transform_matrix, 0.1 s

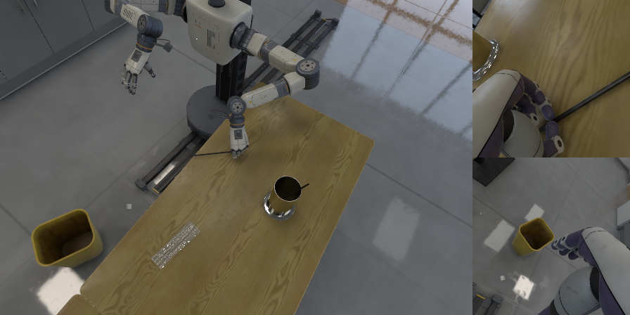R 573 33 967, 0 0 -100, 100 0 0, 96, tips 15 -12 123, 21 106 124, 4 106 125, -13 107 122, -28 104 102. L 497 453 756, 1 0 -100, -69 -72 -1, 0, tips 18 -36 106, 19 -53 107, 7 -44 65, -10 -41 58, -22 -40 53. Base. Camera 1084 791 1858, -45 -25 -86, -59 81 8
right matrix: 0.000 1.000 0.000 0.573 1.000 0.000 0.000 0.033 0.000 0.000 -1.000 0.967; gripper: 0.096; thumb: 0.015 -0.012 0.123; index: 0.021 0.106 0.124; middle: 0.004 0.106 0.125; ring: -0.013 0.107 0.122; little: -0.028 0.104 0.102
left matrix: 0.720 -0.694 0.007 0.497 -0.694 -0.720 0.001 0.453 0.005 -0.006 -1.000 0.756; gripper: 0.000; thumb: 0.018 -0.036 0.106; index: 0.019 -0.053 0.107; middle: 0.007 -0.044 0.065; ring: -0.010 -0.041 0.058; little: -0.022 -0.040 0.053
base: 0.000 0.000 0.000

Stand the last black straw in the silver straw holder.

right matrix: 0.000 1.000 0.000 0.574 1.000 0.000 0.000 0.033 0.000 0.000 -1.000 0.967
left matrix: 0.719 -0.695 0.006 0.497 -0.695 -0.719 0.000 0.452 0.004 -0.004 -1.000 0.757; thumb: 0.018 -0.039 0.105; index: 0.020 -0.050 0.106; middle: 0.007 -0.045 0.064; ring: -0.010 -0.042 0.057; little: -0.021 -0.040 0.052
base: 0.000 0.000 0.001
